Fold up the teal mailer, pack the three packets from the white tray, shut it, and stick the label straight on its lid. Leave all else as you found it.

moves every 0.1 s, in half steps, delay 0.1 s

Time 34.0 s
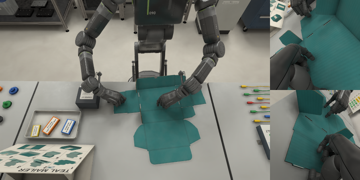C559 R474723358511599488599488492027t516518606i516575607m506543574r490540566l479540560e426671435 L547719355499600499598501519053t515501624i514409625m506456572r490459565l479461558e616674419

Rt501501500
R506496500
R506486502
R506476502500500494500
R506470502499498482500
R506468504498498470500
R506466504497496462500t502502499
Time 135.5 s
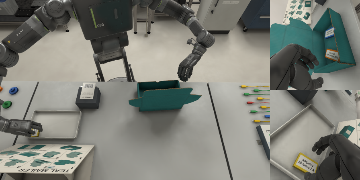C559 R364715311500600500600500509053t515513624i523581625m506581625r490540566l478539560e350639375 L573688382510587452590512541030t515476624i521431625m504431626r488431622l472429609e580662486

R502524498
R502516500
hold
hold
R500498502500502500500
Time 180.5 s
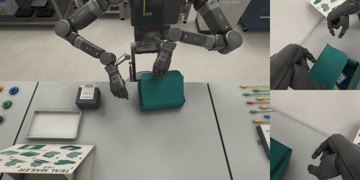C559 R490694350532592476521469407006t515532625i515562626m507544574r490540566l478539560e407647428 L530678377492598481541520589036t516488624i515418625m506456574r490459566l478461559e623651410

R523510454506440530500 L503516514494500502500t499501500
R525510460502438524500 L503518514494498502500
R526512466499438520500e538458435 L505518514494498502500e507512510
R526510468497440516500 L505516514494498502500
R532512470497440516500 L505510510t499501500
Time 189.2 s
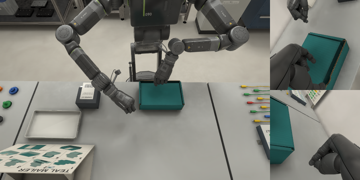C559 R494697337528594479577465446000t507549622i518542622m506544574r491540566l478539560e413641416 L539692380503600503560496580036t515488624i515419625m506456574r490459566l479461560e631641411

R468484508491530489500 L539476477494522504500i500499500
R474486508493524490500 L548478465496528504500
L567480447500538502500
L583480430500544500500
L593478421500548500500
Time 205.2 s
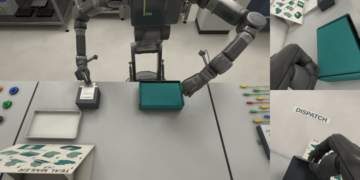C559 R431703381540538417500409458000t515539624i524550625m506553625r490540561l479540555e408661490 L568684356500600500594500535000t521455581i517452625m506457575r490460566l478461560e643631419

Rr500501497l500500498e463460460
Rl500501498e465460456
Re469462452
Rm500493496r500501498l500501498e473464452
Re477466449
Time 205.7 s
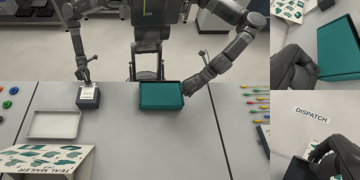C559 R431703381540538417500409458000t515539624i524550625m506553626r490541558l478541552e400651480 L568684356500600500594500535000t521455581i517452625m506457575r490460566l478461560e643631419

Re479468449
Rt501511496r500502499e483470451
R502496500e485472459
R502484500e488470471
R500468502e486458477
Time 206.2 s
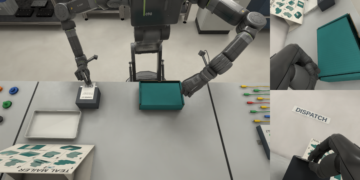C559 R431703381540539417500409458000t515539624i524550625m507553625r490543556l478541551e396644470 L568684356500600500594500535000t521455581i517452625m506457575r490460566l478461560e643631419

R500450506500498500500t501508497i498495498m499495498e482436473
R503434512t501507498i498496498m499497499e480412449
R507422516e486390419
R517422513t501508497i499495498m500496498e498392408
R537436508t501509497i499494498e505424429
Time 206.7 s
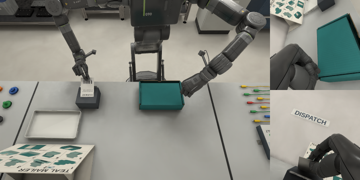C559 R432689384540539417500409458000t515540623i523550625m506552625r490543556l478541551e392621455 L568684356500600500594500535000t521455581i517452625m506457575r490460566l478461560e643631419

R564456500t501510496m500495497e504470468
R590476494t501508497i498495498m500496498e497520518
R605490489t501506498i498496498e492568561
R615496486t501508497i498495498e500608592
R617498486t501509497m499496498e515630597
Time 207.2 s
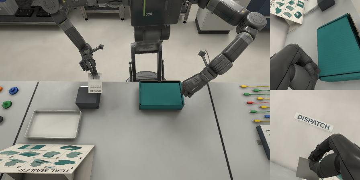C559 R451682382540539417500409458000t515539623i523550625m507552625r490543556l478541551e392628461 L568684356500600500594500535000t521455581i517452625m506457575r490460566l478461560e643631419

R615498486t501510497i499494498m499495498e531634574
R617498484i499493497
R619498482
R621500482t501511496m500494497
R619500484
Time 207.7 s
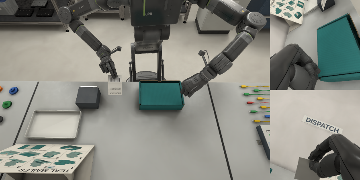C559 R479682378540539417500409458000t515539624i524550625m506552625r490543556l478541551e404662474 L568684356500600500594500535000t521455581i517452625m506457575r490460566l478461560e643631419

R619500484
R619498484e595602485
R619500484
R619500484
R619500484500498498500
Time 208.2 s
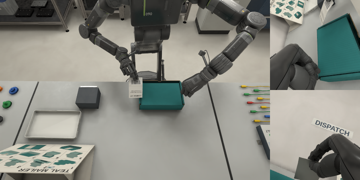C559 R508682374540539417500409458000t515540623i524550625m507551625r490543556l478541551e429687471 L568684356500600500594500535000t521455581i517452625m506457575r490460566l478461560e643631419

R619498484
R613498484500498500500
R599500485
R577500489
R544498495
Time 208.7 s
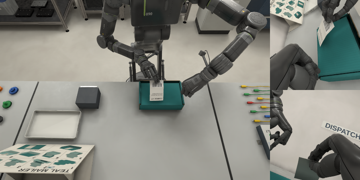C559 R535682370541538417500409458000t515540623i524550625m507551625r490543556l478541551e454698465 L569684356500600500594500535000t521455581i517452625m506457575r490460566l478461560e643631419

Rt501509497i498495498
Rt501506498i499496499m499495498
hold
Rm499496498
Rt500507498
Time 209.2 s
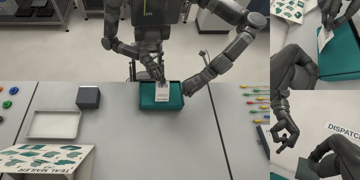C559 R539682370541538417500409458000t515539624i524550625m507551625r490543556l478541551e456699465 L569684356500600500594500535000t521455581i517452625m506457575r490460566l478461560e643631419

R498500500
R496500500
R494500500
hold
hold
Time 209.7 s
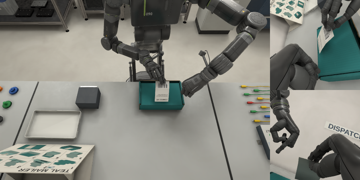C559 R538682370541539417500409458000t515539624i524550625m506551625r490543556l478541551e455698465 L569684356500600500594500535000t521455581i517452625m506457575r490460566l478461560e643631419

hold
R500510504501504492500
R500522506501506488500
R501528510499504490500
R499526512
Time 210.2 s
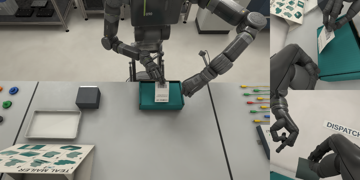C559 R539685370541537417495410457000t515539624i524550625m506551625r490543556l478541551e456699466 L569684356500600500594500535000t521455581i517452625m506457575r490460566l478461560e643631419

R499524514500500498500
R499524516
R499524516
R497522514
R499514508
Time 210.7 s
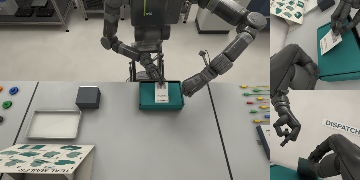C559 R539691374541536416493410458000t515539624i524550625m506551625r490543556l478541551e454698467 L569684356500600500594500535000t521455581i517452625m506457575r490460566l478461560e643631419

hold
hold
hold
hold
R496510504500502498500 L472512500493504520500
R497522508 L446524498489506541500
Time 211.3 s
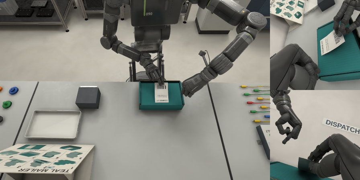C559 R539693374541536416493410458000t515539624i524550625m506551625r490543556l478541551e454698467 L568684356499600499594501535000t521455581i517452625m506457575r490460566l478461560e643633419

R499528510506502498500 L429536495484506553500
R498522506512500499500 L425536493482506557500
R498516502520500499500 L425538493482508557500
R498512500524500500500e516502525 L429538493482506555500
R498506500518500501500 L441534494485504545500
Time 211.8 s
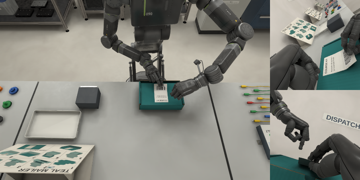C559 R539699376541543420492414449000t515539624i524550625m506551625r490543556l478541551e456698471 L549692354455588488585547525000t521455581i517452625m506457575r490460566l478461560e637657425

R498500500508500499500 L458532497490502531500
L476532498493502517500
L488536501497502508500e478528507
L496532500
L498524502
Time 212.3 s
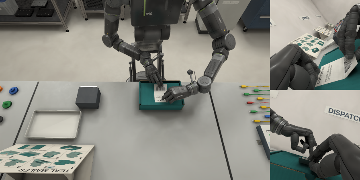C559 R538700376541548422492417444000t515539624i524549625m506551625r490543556l478541551e456699472 L541701353438577483574564520000t521455581i517452625m506457575r490460566l478461560e629669428

L498508502
L498496506i500501500
L497494514
L498496524
L500500528i500501500
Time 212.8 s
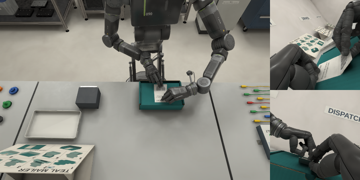C559 R538700376541548422492417445000t515539624i524549625m506551625r490543556l478541551e456699472 L541701354438577483574564520000t521455581i517452624m506457575r490460566l478461560e630669429

L500502526
L499508516
L498512506
L498504504
L497496508
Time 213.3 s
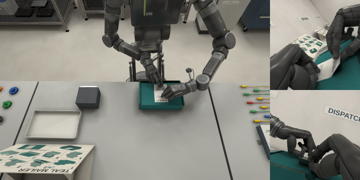C559 R538700376541548422492417445000t515539624i524549625m506551625r490543556l478541551e456699472 L542702358438576483574565520000t521455581i517451625m506457575r490460566l478461560e632670432

L497494518
L498496526i501503499
L500504524
L499512514
L498520504i500502499e498506504
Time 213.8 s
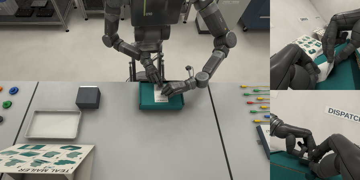C559 R538700376541548422492417445000t515539624i524549625m506551625r490543556l478541551e456699472 L541702363438577483574564520000t521455581i518452624m506457575r490460566l478461560e634670435

L498526502i500503499e494508502
L498528502i500502499e494508502
Rt502508498 Li500502499
Rt502510497i498496498m499495497
Rt503511496i498495498m499494497 Li501505499
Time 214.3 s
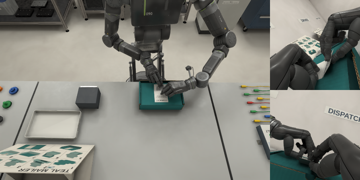C559 R539700376541548422492417445000t514539624i524549625m506551625r490543556l478541551e456699472 L542703364437576483573565519000t521455581i516448626m506457575r490460566l478461560e634671435

Rt503512496 Li501506498
Rt501506498i500497499m500497498 Li501507498
R498498498t500499500i501500500m501500500 L492524499i501506498
R498496496i500501500m500501500 L494524496i501506498
Rt500498500i500502500m500502500 L494524496i501507497
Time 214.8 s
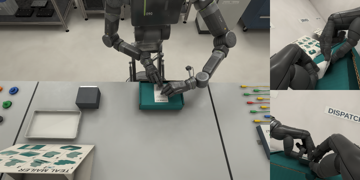C559 R539700376541548422492417445000t514538624i524550625m507552625r490543556l478541551e456699472 L542703363437576483573565519000t521455581i517448626m506457575r490460566l478461560e634671435

R498496498t500498500i500503500m500503500 Li502512496
R498496502t500497500i500504500m500503500 L494524494i502514495
R498496504t501496500i500508500m500506500r500498504l500500502 Li502511496
R499496508t502497499l500499503 L496526494
R499496510t502498499r500498507l501498506
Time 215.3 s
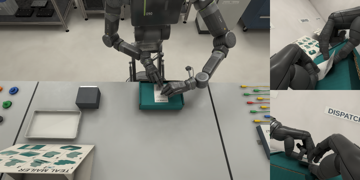C559 R538699376541548422492417445010t513532625i524556625m506557625r490542558l478541552e457699473 L541702363437575483573566519000t521455581i517451625m506457575r490460566l478461560e634671434

R499496514t503499499 L498528494i502509496
R497496516r500500504l500500503
R497496518t504500500r500500502l500500502 Li501508497
R497496520t504501500r500500502l500500502 Li500507497
R499496520t505502500 Li500508497
